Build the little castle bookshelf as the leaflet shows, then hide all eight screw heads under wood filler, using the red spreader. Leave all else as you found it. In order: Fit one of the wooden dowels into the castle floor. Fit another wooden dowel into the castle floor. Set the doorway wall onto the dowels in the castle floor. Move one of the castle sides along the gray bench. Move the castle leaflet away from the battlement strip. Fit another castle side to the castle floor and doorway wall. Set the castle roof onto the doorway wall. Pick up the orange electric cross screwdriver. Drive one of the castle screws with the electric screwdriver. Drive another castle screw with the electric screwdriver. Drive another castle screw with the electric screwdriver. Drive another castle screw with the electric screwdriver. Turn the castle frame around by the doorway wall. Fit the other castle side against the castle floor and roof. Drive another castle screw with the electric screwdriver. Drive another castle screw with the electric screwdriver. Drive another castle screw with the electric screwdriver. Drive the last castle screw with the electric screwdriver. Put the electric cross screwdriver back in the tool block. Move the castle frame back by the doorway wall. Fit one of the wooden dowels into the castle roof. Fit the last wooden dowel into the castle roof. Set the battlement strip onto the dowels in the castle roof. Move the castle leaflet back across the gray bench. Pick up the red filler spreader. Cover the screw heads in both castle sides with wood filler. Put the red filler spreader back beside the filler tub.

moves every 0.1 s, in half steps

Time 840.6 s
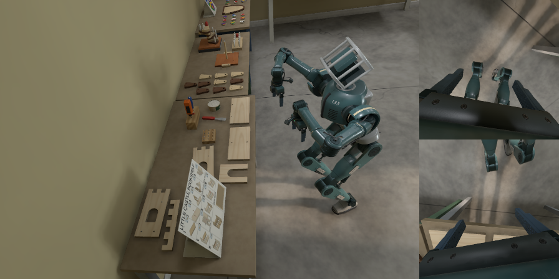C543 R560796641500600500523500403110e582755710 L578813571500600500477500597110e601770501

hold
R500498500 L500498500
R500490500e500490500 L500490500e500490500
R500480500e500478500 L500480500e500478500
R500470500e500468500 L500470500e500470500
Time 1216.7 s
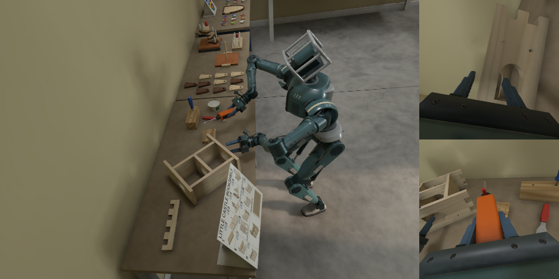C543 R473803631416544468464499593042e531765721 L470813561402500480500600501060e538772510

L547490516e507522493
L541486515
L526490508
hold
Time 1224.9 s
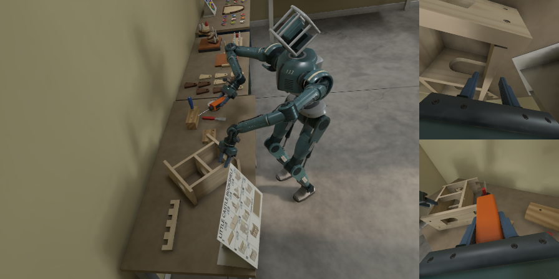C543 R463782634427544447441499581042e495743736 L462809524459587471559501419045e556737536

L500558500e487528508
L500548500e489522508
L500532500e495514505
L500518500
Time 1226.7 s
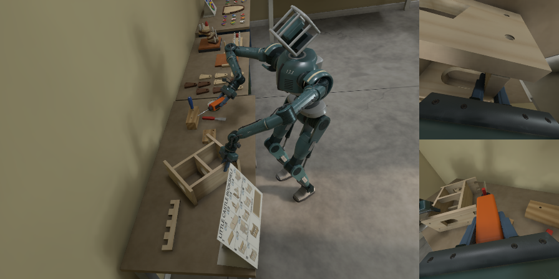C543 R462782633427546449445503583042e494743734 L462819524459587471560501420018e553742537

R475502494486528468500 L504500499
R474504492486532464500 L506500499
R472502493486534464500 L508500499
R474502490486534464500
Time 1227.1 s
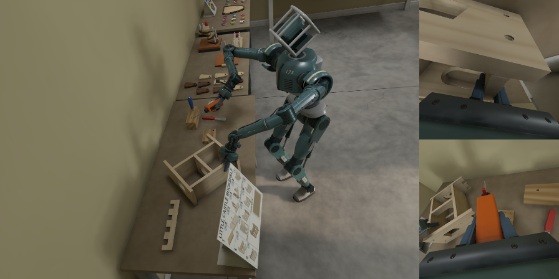C543 R456783632431561461469523592042e491741728 L462819524459586471560501420018e554742537

R474502490483534462500
R474502490483534462500
R474502492485534462500 L502500500
R476502490486534464500
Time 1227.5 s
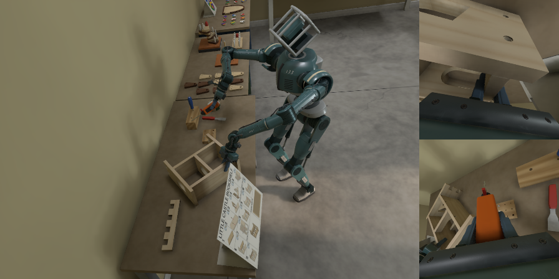C543 R450784630442576470502538592042e489741721 L462819524459586471560501420018e554742537

R478502488484534464500
R476502490486534464500
R476500490486534464500
R476500488484534464500e492498467
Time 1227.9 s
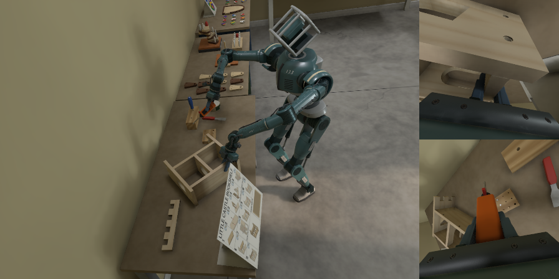C543 R444785627458587474536543583042e487742714 L462819524459586471560501420018e554742537

R478500488484534464500
R478498488486534464500
R477500486485534462500
R477500486485534462500
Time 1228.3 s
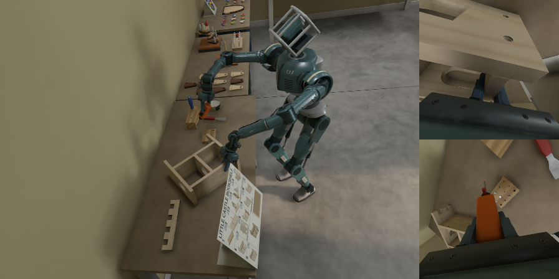C543 R439785624477593472567536565042e485742706 L462819524459586471560501420018e554742537

R475498486486534464500
R475496486486534464500
R477498486484534464500
R477498486486534464500
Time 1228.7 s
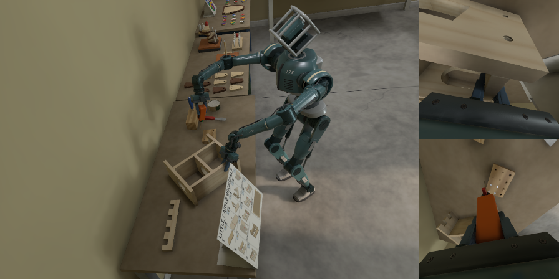C543 R434786621496593464589520542042e485745697 L462819524459586471560501420018e554742537

R477496486486532466500
R482496487489524473500
R486496492493516483500
R495496497497508492500
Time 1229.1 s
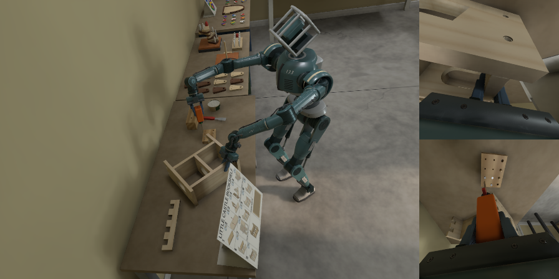C543 R430785619508590457597503524042e485745686 L462819524459586471560501420018e554742537

R498496500
hold
R500498500500500500500
hold
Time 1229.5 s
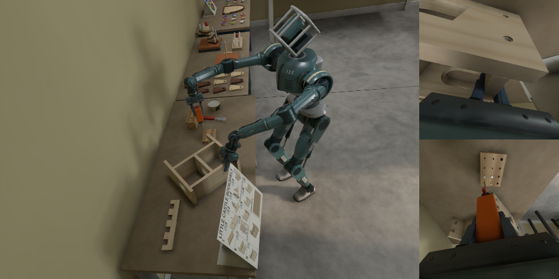C543 R429785619508590456597502522042e485745686 L462819524459586471560501420018e554742537

hold
R502508500
R504518499
R502526500
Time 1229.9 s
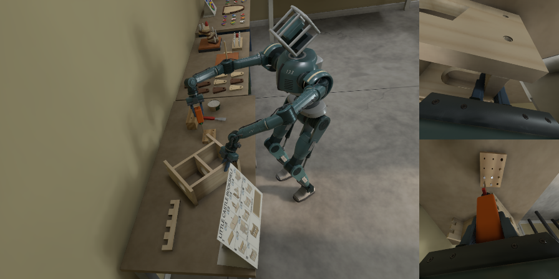C543 R430788618508590456597502522042e485747687 L462819524459586471560501420018e554742537

R502526500
R502520502
R502510502
R500502500
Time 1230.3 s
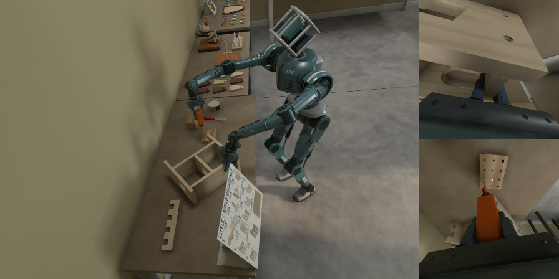C543 R430792619508590456597502523042e485749687 L462819524459586471560501420018e554742537

hold
hold
hold
R502498502
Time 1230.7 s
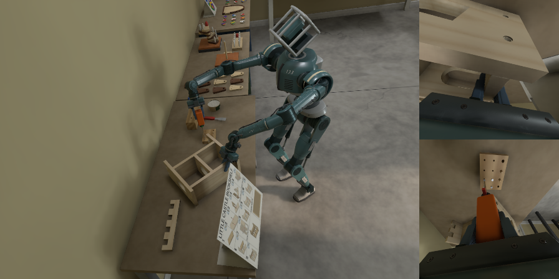C543 R430792618508590456597502522042e485749687 L462819524459586471560501420018e554742537

R502500502
R500504502
R500508500
R502508500
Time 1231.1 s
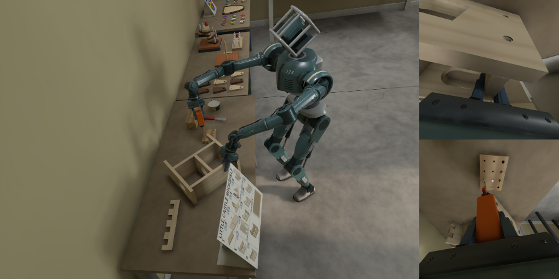C543 R430793619508590456597502522042e485750687 L462819524459586471560501420018e554742537

R502508500
R500508500500500498500
hold
hold
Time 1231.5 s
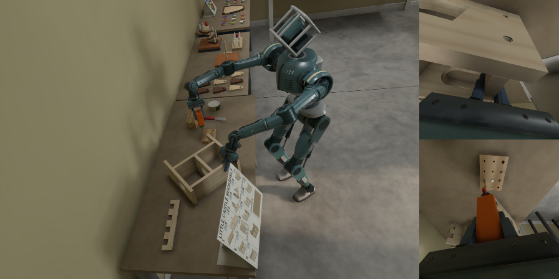C543 R430794619508590456597502522042e485750687 L462819524459586471560501420018e554742537

hold
hold
hold
hold
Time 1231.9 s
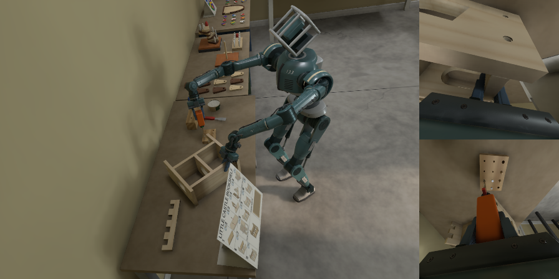C543 R430794619508590456597502522042e485750687 L463819524459586471560501420018e554742537

hold
hold
hold
hold
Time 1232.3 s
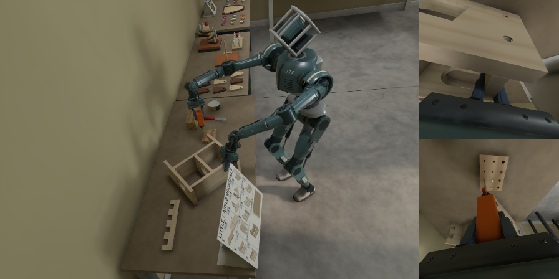C543 R430794619508590456597502522042e485750687 L463819524459586471560501420018e554742537

hold
hold
hold
hold
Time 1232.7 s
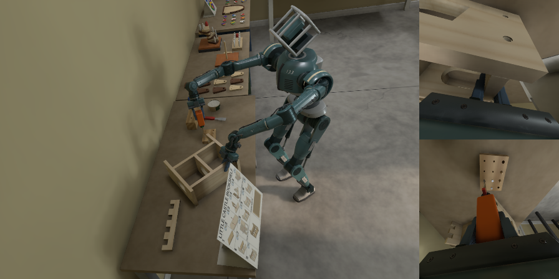C543 R430794619508590456597502522042e485750687 L463819524459586471560501420018e554742537

R502498500
R502488500
R502468500e498478498
R502448500
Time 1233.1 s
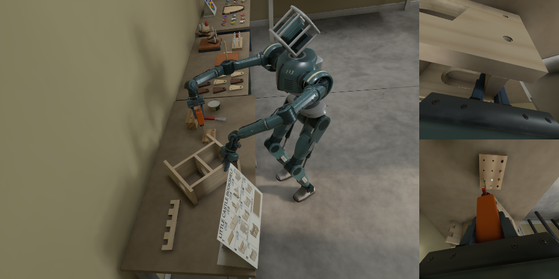C543 R430790619509590456597501523042e485748687 L463819524459586471560501420018e554742537

R502444500500498502500
R506448501501496506500
R515452506504490513500
R524460510507484519500
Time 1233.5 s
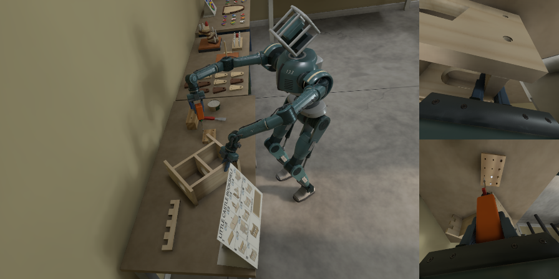C543 R432780619505591459596507528042e485743690 L463819524459586471560501420018e554742537

R530466511508478523500
R536474508511474527500
R541478505511474527500e503480542
R546482498511474527500
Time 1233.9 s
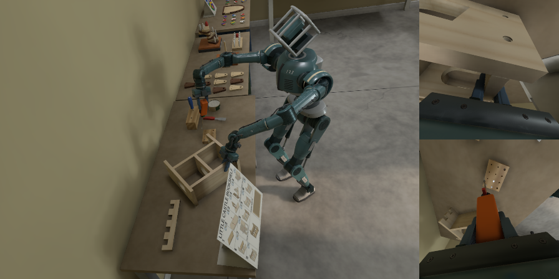C543 R440775621494594466586522546042e485740699 L463819524459587471559501420018e554742537

R552490493511476527500
R559496488511476529500
R564502481511474529500
R569508474511474527500
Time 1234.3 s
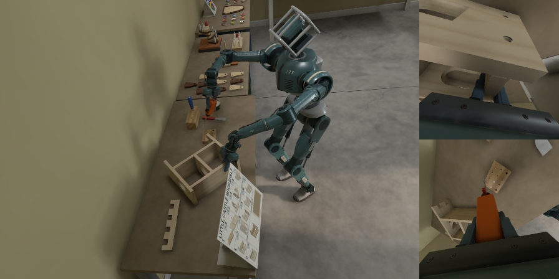C543 R453775618479594471570535563042e486737704 L463819524459587471559501420018e554742537

R576516467511476527500
R581524462511476527500
R586530455511474527500e500488462
R587534453511474527500
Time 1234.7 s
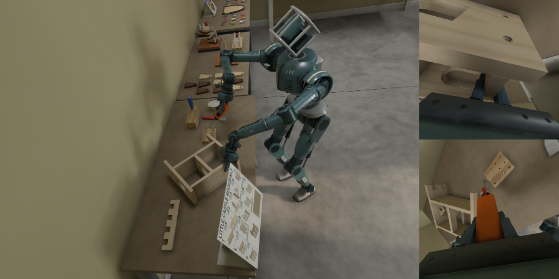C543 R471781609466590474549541577042e485736699 L463819524459587471560501420018e554742537

R587538451511476527500
R587542449511478527500
R584544445508476525500
R584544445508476525500
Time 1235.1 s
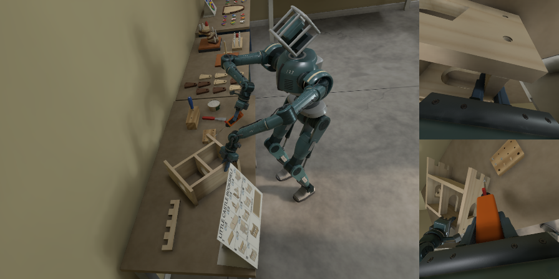C543 R489790597453584473526542587042e486736683 L463819524459587471560501420018e554742537

R582546445510478525500
R580548444511476527500
R576548446511476527500
R572546447509474529500
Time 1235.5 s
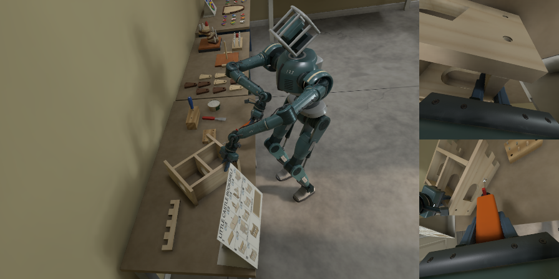C543 R506801586442576471502538593042e493739662 L463819524459587471560501420018e554742537

R565542450509474529500
R557540456511476529500
R548536461511476529500
R541532465511474529500e547518445
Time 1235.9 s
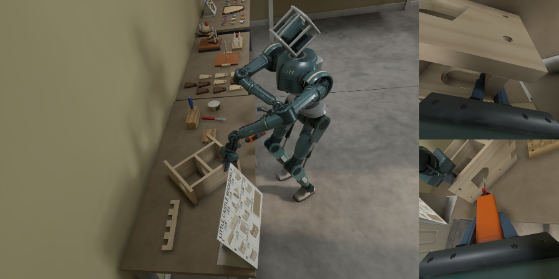C543 R517810576433565464478528593042e504743645 L463819524459587471560501420018e554742537

R531526470511474527500e534538464 Le502498500
R524522476511474527500e525554478
R517520481509476529500e518554487
R514516485509476529500e515544491
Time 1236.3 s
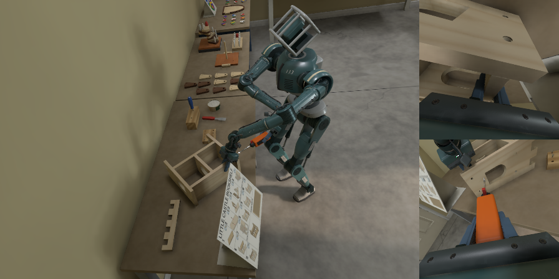C543 R522815571428554456456514589042e510752639 L463819524459587471560501420018e554742537

R508514488511476527500e510536496
R503510491510478525500e506526499
R501506494507482519500e502518502
R501504496504488513500
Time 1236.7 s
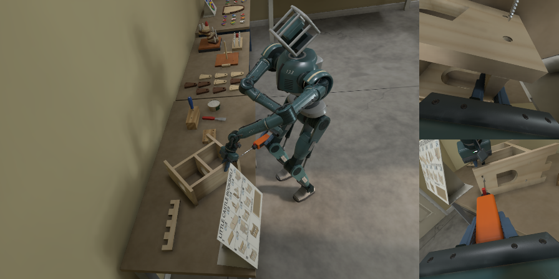C543 R523818569427545448442500582042e511758639 L463819524459587471560501420018e554742537

Re500510502
hold
hold
R498498498
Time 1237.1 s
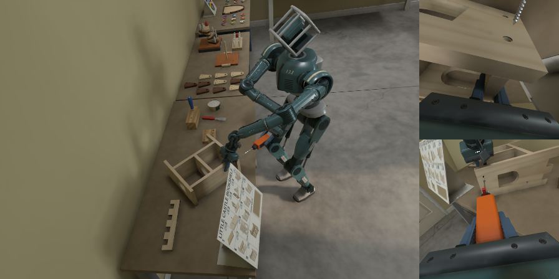C543 R522818569427544448441499581042e511760640 L463819524459587471560501420018e554742537

R493500495e495510507
R491500493e495518509
R491500493e495516509
hold
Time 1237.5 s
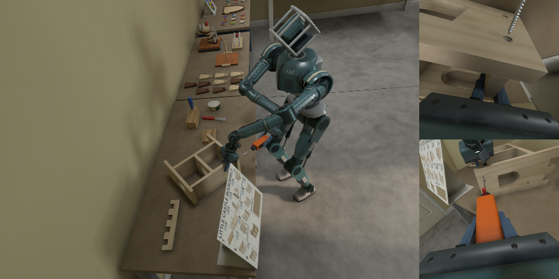C543 R520818568427545448442499581042e510762641 L463819524459586471560501420018e554742537

hold
hold
R500498498e500508502
R497498496e497514507
R493498495498500502500e495514509
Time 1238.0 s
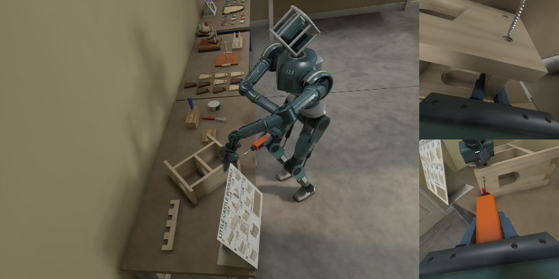C543 R520818567427544448441499581042e510764642 L463819524459586471559501420018e554742537

R493498493e497516509
R493498495e497514509
R495498497e497510507
Re499508504
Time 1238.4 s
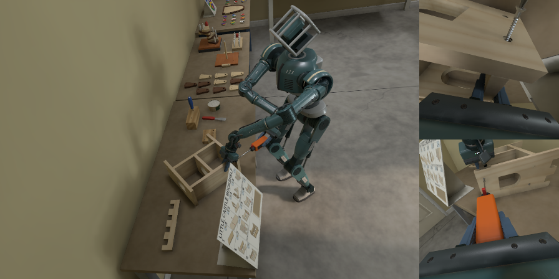C543 R519818566427544448441499581042e509767644 L463819524459586471559501420018e554742537

hold
hold
hold
R495500497
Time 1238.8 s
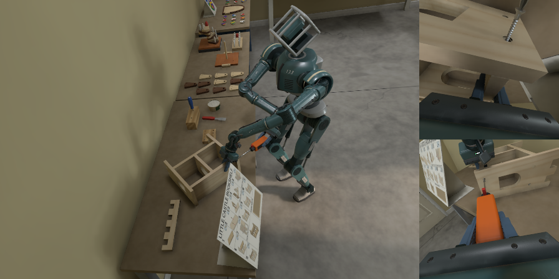C543 R519818566427544448441499581042e509767644 L463819524459586471560501420018e554742537

R491500493
R486498490
R486496490 L502500500
R488498490 L504502501
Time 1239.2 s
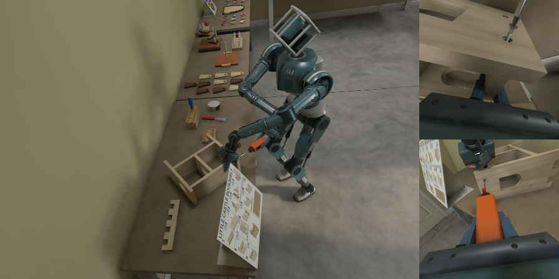C543 R516818564427544448441499581042e509767644 L463819524459586471559501420018e554742537

R488498492 L507502503
R491496493
R489496494 L507504505
hold
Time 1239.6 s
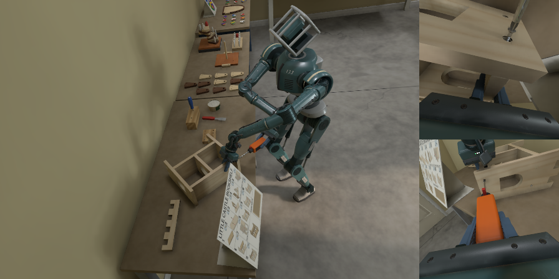C543 R516818564427544448441498581042e509767644 L463819524459586471559501420018e554742537

hold
R489498494
hold
R489498494
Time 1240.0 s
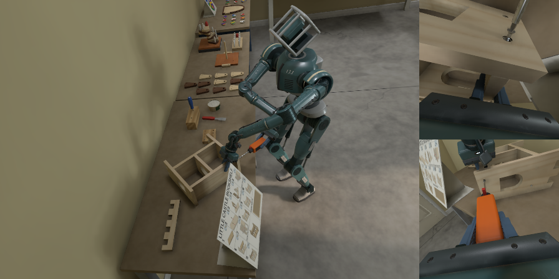C543 R515818564427544448441498581042e509767644 L463819524459586471559501420018e554742537

hold
R489496494
hold
R489496494
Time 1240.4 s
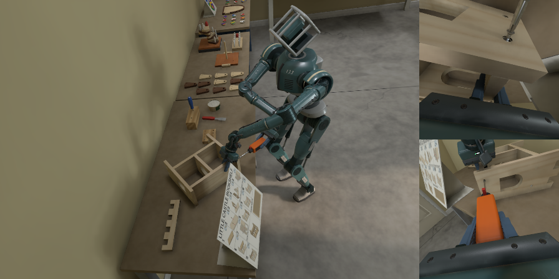C543 R515818564427544448442498581042e509767644 L463819524459586471559501420018e554742537

hold
hold
hold
hold
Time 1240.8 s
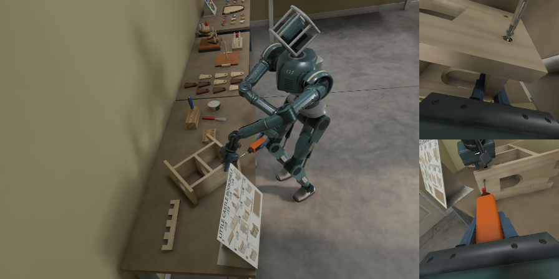C543 R515818564427544448442498581042e509767644 L463819524459586471559501420018e554742537

R489498494
hold
R486498492
hold
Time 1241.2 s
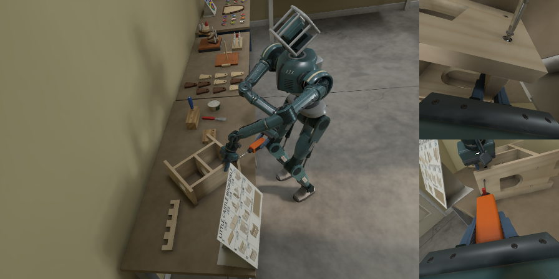C543 R515818563427544448442498581042e509767644 L463819524459586471559501420018e554742537

hold
R486496492
hold
hold
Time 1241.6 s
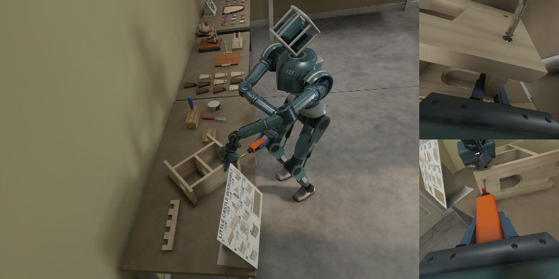C543 R515818563427544448442498581042e509767644 L463819524459586471559501420018e554742537

hold
R486498492
hold
hold
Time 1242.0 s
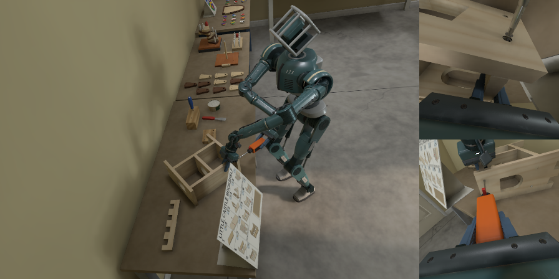C543 R515818563427544448442498581042e509767644 L463819524459586471559501420018e554742537

hold
hold
hold
R486496492
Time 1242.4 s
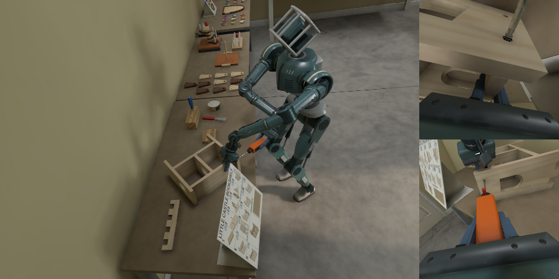C543 R515818563427544448442498581042e509767644 L463819524459586471559501420018e554742537

hold
hold
hold
hold
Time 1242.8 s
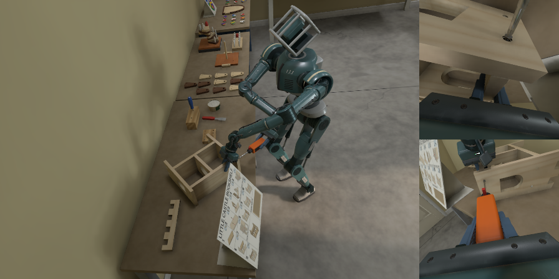C543 R514818563427544448442498581042e509767644 L463819524459586471559501420018e554742537

hold
R486498492
hold
hold
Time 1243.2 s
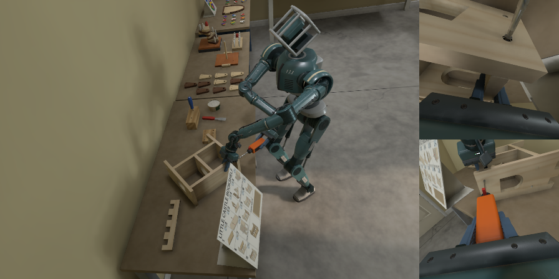C543 R514818563427544448442498581042e509767644 L463819524459586471559501420018e554742537

hold
hold
R486496492
hold
